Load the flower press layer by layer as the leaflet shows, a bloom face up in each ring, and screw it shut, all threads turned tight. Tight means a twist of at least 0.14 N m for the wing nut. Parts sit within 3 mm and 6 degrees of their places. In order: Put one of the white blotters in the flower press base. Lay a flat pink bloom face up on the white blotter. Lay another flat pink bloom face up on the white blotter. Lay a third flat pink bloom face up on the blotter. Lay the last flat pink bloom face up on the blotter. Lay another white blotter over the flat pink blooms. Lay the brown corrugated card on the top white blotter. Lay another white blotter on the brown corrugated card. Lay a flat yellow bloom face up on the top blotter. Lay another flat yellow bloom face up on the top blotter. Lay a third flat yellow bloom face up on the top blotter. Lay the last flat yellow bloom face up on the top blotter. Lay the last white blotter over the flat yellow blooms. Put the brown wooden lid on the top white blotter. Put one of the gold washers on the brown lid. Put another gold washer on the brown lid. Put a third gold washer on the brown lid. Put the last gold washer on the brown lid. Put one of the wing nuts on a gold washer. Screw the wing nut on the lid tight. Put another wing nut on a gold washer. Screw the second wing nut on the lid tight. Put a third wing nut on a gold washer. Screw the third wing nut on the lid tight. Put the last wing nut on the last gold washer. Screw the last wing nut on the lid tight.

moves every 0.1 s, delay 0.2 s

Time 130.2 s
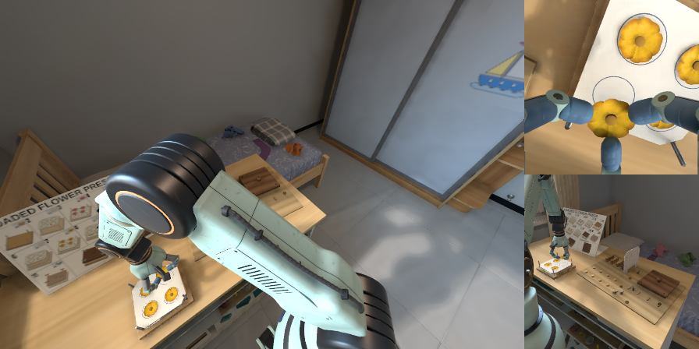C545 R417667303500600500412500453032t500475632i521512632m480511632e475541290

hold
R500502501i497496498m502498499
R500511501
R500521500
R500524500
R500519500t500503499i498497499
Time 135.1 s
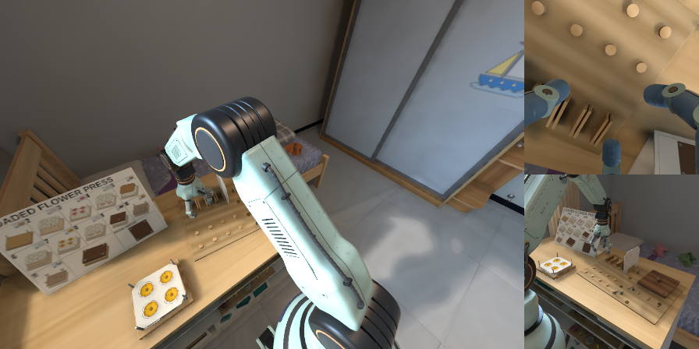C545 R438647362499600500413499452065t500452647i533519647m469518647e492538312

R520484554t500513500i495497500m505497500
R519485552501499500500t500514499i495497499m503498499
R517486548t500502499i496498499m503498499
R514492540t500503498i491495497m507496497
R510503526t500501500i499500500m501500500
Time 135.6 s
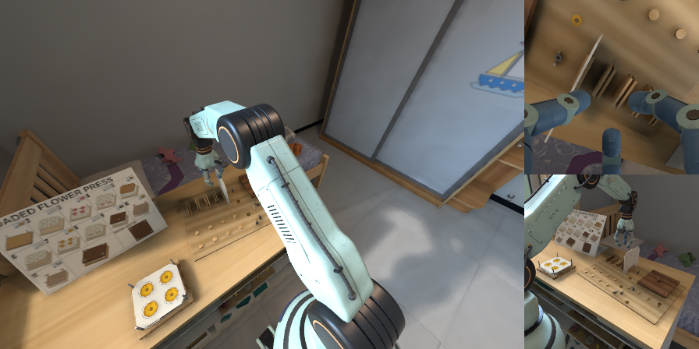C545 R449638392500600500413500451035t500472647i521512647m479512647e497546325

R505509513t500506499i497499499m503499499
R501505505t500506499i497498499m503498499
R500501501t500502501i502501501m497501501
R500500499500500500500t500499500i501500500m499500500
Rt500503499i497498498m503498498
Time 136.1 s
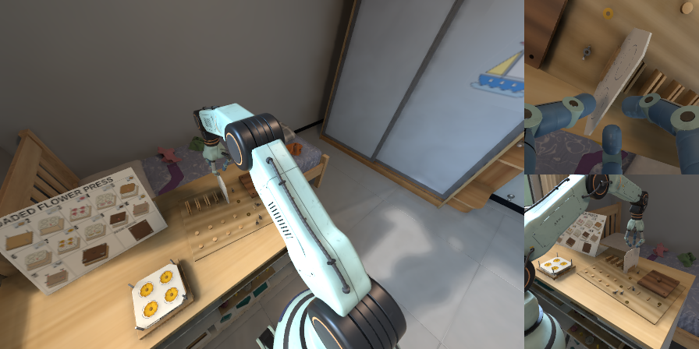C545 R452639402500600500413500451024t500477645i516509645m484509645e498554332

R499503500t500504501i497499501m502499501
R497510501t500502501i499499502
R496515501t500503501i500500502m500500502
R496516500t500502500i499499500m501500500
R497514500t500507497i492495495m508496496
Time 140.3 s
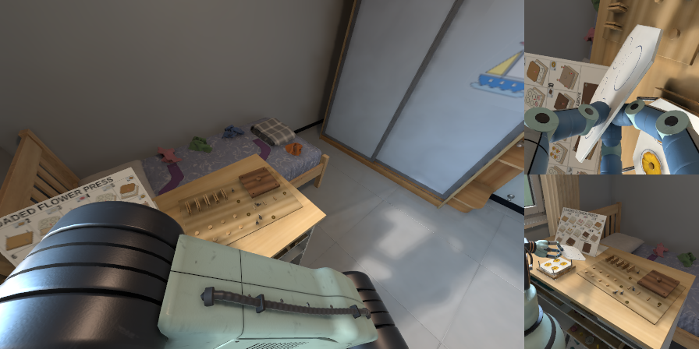C545 R429649298462539584497590457000t500490643i505503643m495503642e471541258

R495518471513488497500
R498517486509492499500
R499511496504496499500
hold
hold
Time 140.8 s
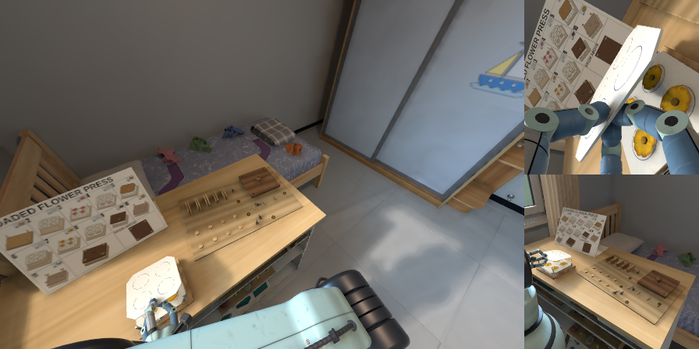C545 R424658278443519580510598484000t500490643i505503643m495503642e462560240

hold
R497502498500499500500
R495506496
R496513498500499500500
R499517499
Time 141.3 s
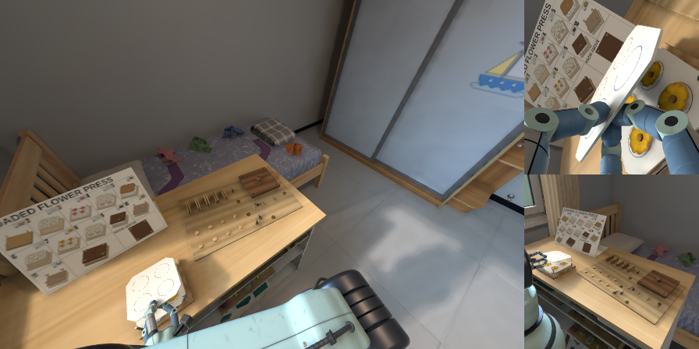C545 R423660277442519579512598485000t500490643i505503643m495503642e461563239

R500517500
R500516500
R500512500
R500510500
hold
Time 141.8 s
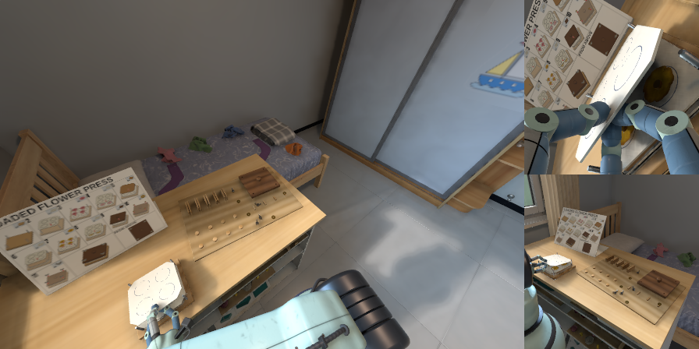C545 R423669277441519579512598485000t500490643i505503643m495503642e458571237

hold
hold
Rt500509495i488493492m512493492
Rt500501500i499500500m501500500
R502502498t500500499i499500500m501500500
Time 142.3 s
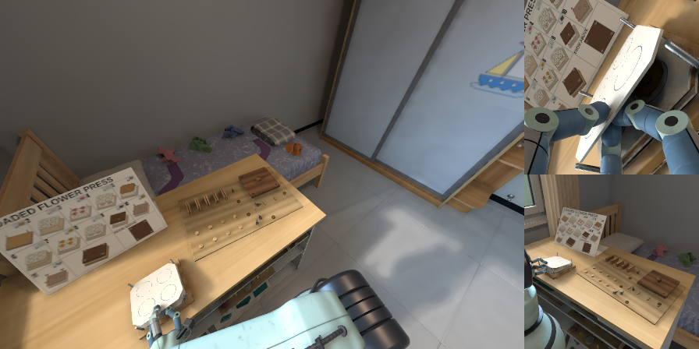C545 R423670277441519579512598485000t500490643i505503643m495503642e457573237

R506505493t500501499i499500499m501500499
R507506491i499499499m501499499
R506504492
R505504494
R504504495t500503499
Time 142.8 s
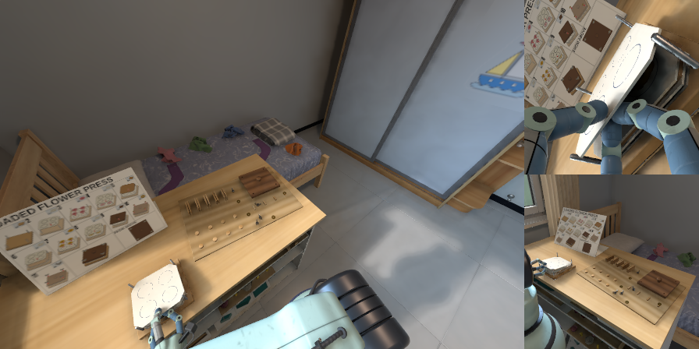C545 R424672275441519579511598485003t500488644i507504644m493504643e458574235

R503500494
R504494494t500503499
R504487495t500499501i503502501m498502501
R503482495t500497502i505503502m496503502
R502485497t500496502i505503502m495503502
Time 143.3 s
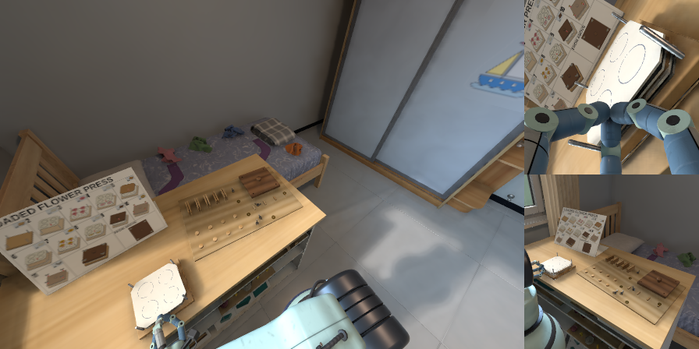C545 R427672272441519579512598485001t500490643i507503644m493503643e459575231

R501493499t500496502m496503502
R500498500i502502501
Ri502501501
hold
R500493501t500487501i511507501m489506501
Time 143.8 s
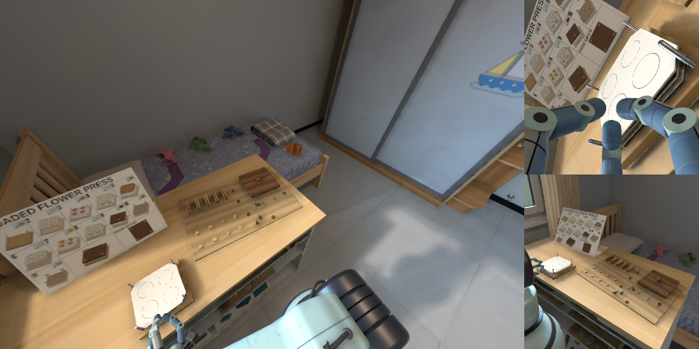C545 R428666270441519579512598485013t500485646i512507646m488507646e462569230

R501482503t500485500i513508500m486508500
R506478514499504501500t500488500m488506500
R513484530497511504500
R517491541495519507500
R518497544493525509500
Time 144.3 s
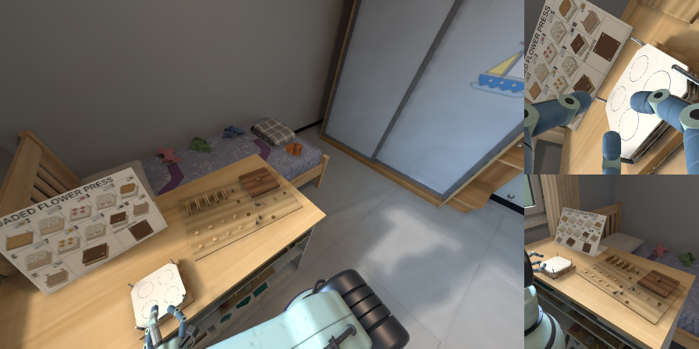C545 R430659275445519581510598483041t500471647i524514646m475514646e463562233

R518501543493529511500
R518502544493531513500
R517502542493531515500
R517501542494532516500
R516501540495531516500
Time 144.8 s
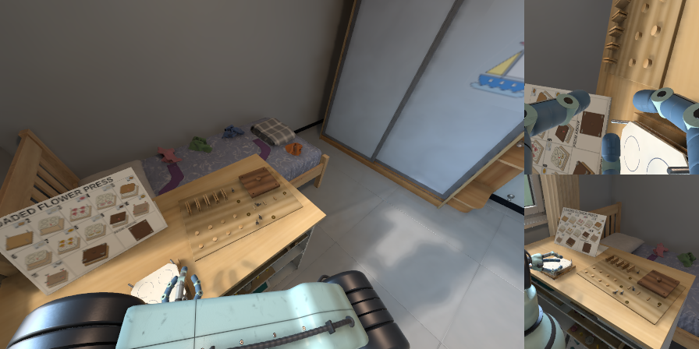C545 R441659300486524596478594473044t500470647i526515646m474515646e460559249

R516501541495532517500
R516501541496532518500
R516501541497533519500
R516501541498533519500
R517501543500534520500
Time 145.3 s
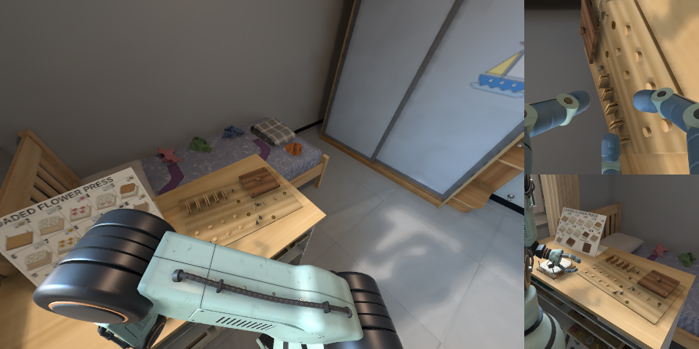C545 R451660322533537587437577492044t500470647i526515646m474515646e461556271

R517501544501535521500
R518501545501536521500
R519500547503537521500
R521500550504538522500
R522501552505539522500
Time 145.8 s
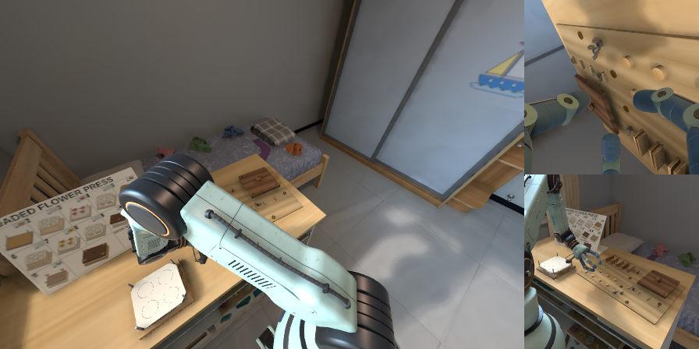C545 R462661346563557553423547542044t500470647i526515646m474515646e468554296

R523501553507539522500
R525501555508541522500
R526501556508541523500
R526502556509540522500
R527502557509540521500
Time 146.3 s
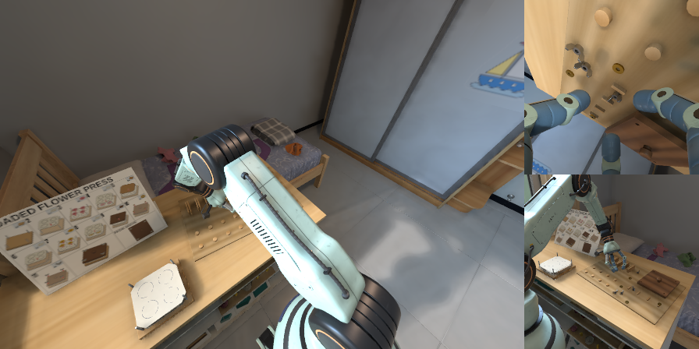C545 R475662374558581511465513593044t500470647i526515646m474515646e484554320

R528502558510540521500
R529502558510539520500
R527502555509536519500
R525502552509533518500
R521502543508527515500
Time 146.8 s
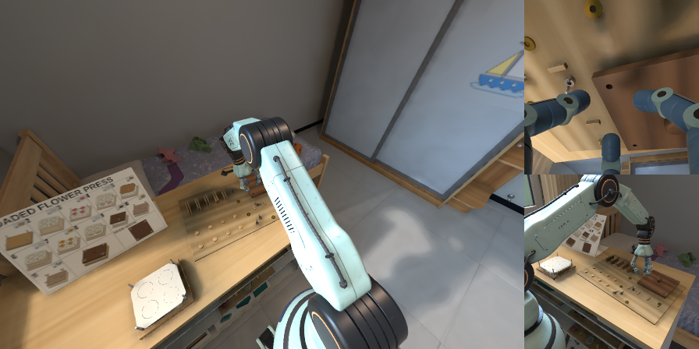C545 R489663405523597494539496592044t500470647i526515646m474515646e504559339

R516502531505519511500
R509501518503511507500
R503501508502505503500
hold
hold
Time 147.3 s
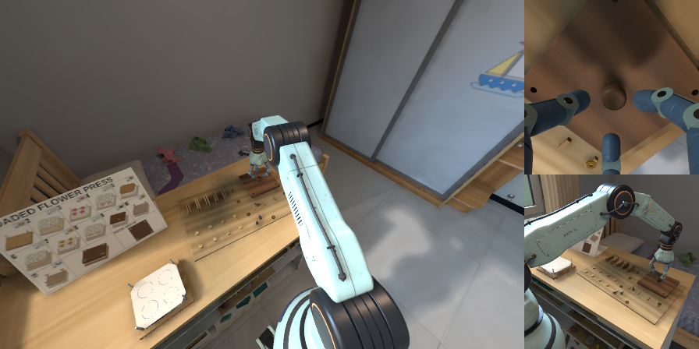C545 R497664424500600499572501570044t500470647i526515646m474515646e518566348

hold
R499510499
R499520499
R500523499
R500519500
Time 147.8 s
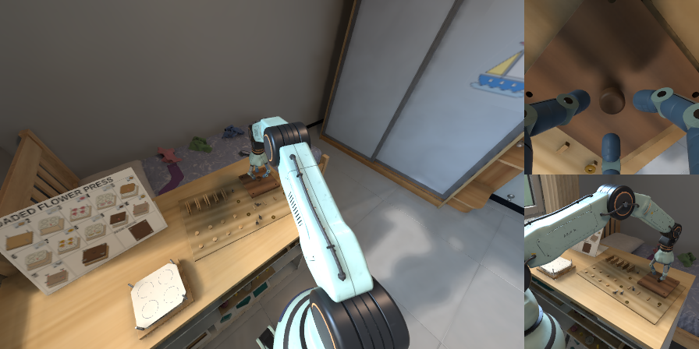C545 R497667424500600500572500570044t500470647i526515646m474515646e518567348

R500512500
hold
hold
Rt500505500i497498500m504498500
hold
Rt500505500i497498500m504498500
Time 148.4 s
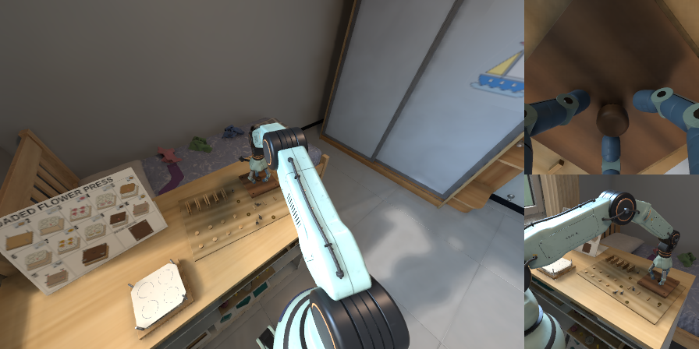C545 R497674424500600500572500570044t500470647i526515646m474515646e517571350

Rt500505500i497498500m504498500
Rt500505500i497498500m504498500
Rt500505500i497498500m504498500
Rt500505500i497498500m504498500
Rt500505500i497498500m504498500
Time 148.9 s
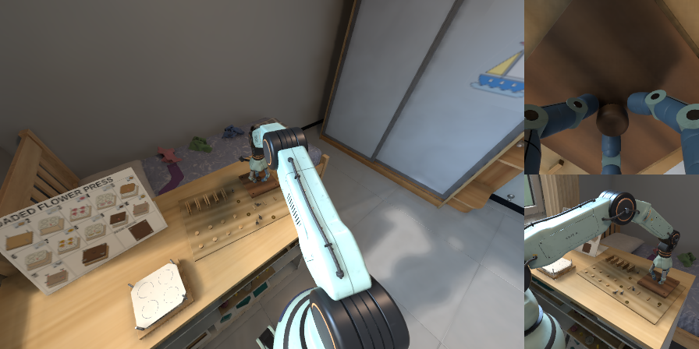C545 R497674424500600500572500570030t500479647i521512646m480511646e517571350

Rt500500499i496498501m500501500
Rt500499499i496498500
Rt500507498i495497498m507495497
Rt500517493i485491491m519488490
Rt500521490i479488486m524485485
Rm523486486
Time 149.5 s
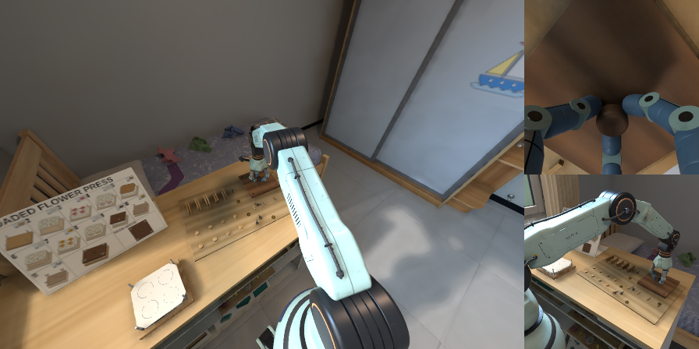C545 R497674424500600500572500570023t500483647i517510646m482511647e517571350

hold
hold
R498490495
R493481488
R483481473500499500500t500519490i479488486m524484485
R474486459
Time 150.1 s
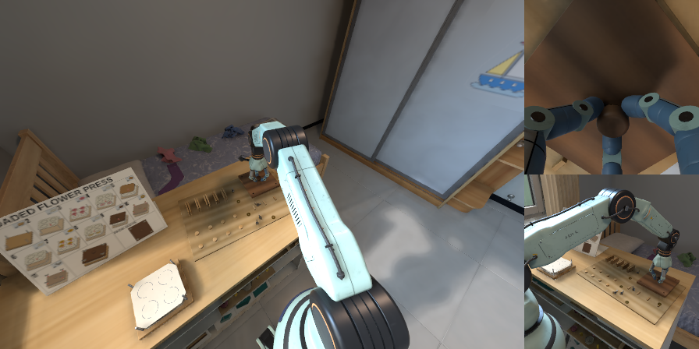C545 R496671422500600500572500570021t500483646i516509646m482511646e517569349

R469488452500499499500t500522488i476486484m527483482
R467488448500498500500t500524486i474485481m529482479
R468489447t500525485i472484480m531481478
R468489447499499500500
R468489449
